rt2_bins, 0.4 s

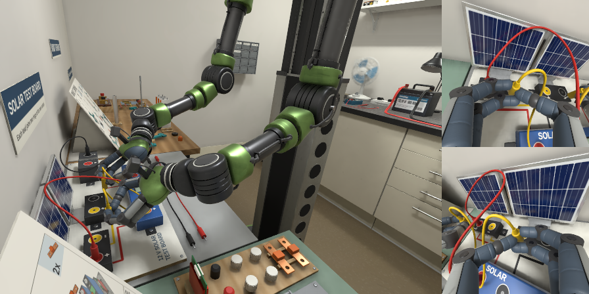R 608 69 101, 72 45 -54, 41 -89 -19, 0, tips 0 -6 129, 12 14 131, -12 0 128. L 609 191 99, 82 -18 -54, -9 -98 19, 0, tips 0 8 129, 12 -12 132, -12 0 128. Base. Camera 608 632 421, -46 -80 -37, -88 47 8

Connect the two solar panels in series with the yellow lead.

0 144 135 112 127 124 128 255 128 128 128 128 128 128 128 128 128 145 124 112 126 129 130 255 128 124 124 128 126 131 128 129 128 128 128 128
